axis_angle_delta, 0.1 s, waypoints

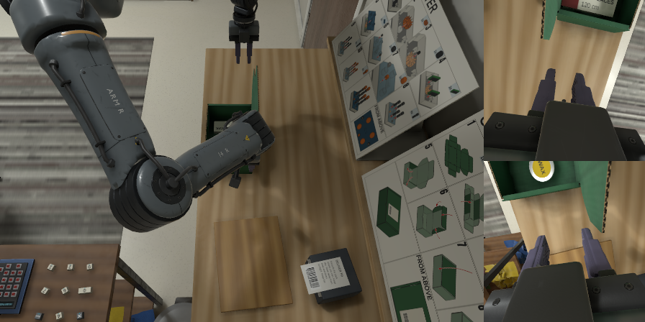R 331 -233 955, 0 19 -98, 100 0 0, 47. L 345 176 971, 0 -26 -97, -100 0 0, 26. Base. Camera 316 -733 1831, 2 51 -86, 100 -1 1

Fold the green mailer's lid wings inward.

right position: 2.7 -2.0 1.7; rotation: 0.99 0.16 0.02 0.4; gripper: 4.5
left position: 2.2 -0.7 0.5; rotation: 0.47 0.34 0.81 0.4
base: 0.0 0.0 0.0
